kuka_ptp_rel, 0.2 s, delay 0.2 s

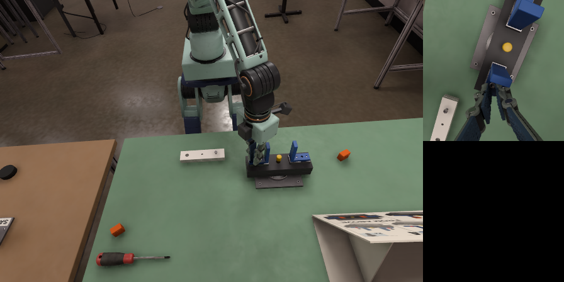R joints -3 34 17 103 -14 44 -98, 504 139 103, 0 0 -100, 81 58 0, 10. Torso joints 405. Base. Camera 925 68 705, -63 -8 -77, 0 99 -10

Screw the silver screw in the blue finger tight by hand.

PTP_REL {A1 -4.47, A2 -0.56, A3 -5.68, A4 0.41, A5 4.68, A6 -0.29, A7 21.20}
GRIP(0.0)
